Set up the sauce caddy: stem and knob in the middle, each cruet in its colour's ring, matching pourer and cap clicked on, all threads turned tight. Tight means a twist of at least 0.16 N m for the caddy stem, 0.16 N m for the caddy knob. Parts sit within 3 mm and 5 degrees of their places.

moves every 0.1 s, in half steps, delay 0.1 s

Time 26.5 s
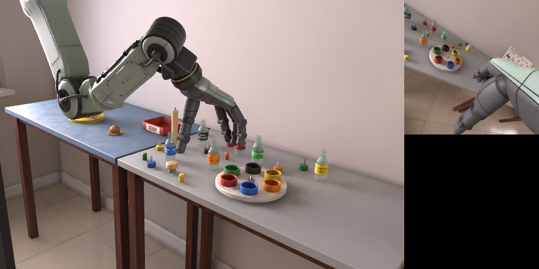C519 R506575458500600500582500557115t519487648i527625649m505626650r484626645e427559486

hold
R500494500
R500480500e500482500
R500464500e500464500
R500454500e502456498
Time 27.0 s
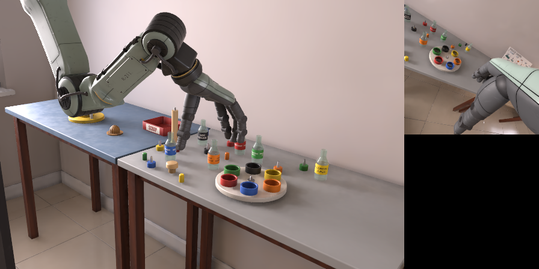C519 R506572457500600500582500557115t519487648i527625649m505626650r484626645e428557486

R500452500e502458498
R500456500e500460500
R500462500e500460502
R500472500e496462504
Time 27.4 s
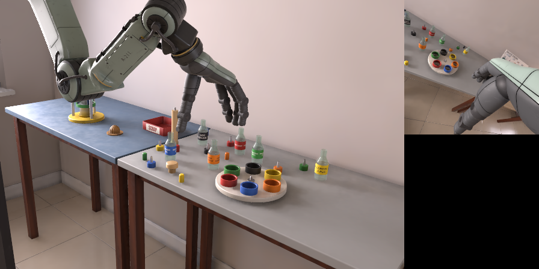C519 R506562457500600500582500557115t519487648i527625649m505626650r484626645e428548486

Re496478504
hold
R500500502
hold
